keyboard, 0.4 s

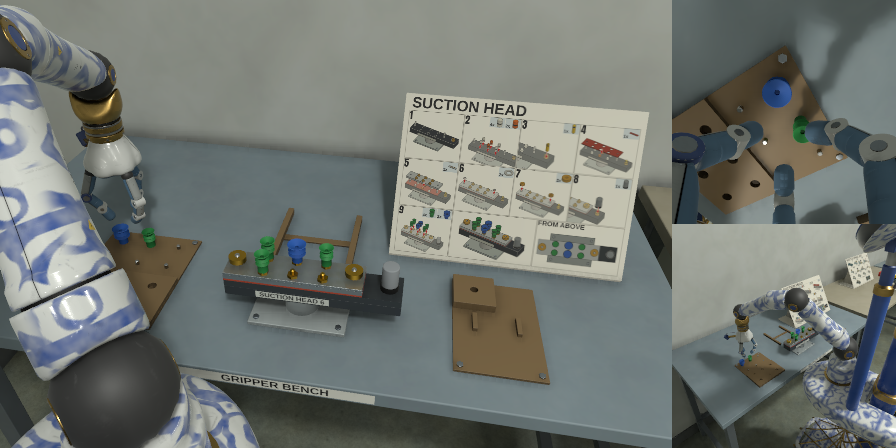R -372 553 786, 1 100 -1, 94 0 33, 39, tips 0 -28 146, 24 14 146, -24 14 146. Base. Camera 1494, 1 59 81, 100 -1 0

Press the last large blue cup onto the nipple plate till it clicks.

> a23 f23 w14 e3
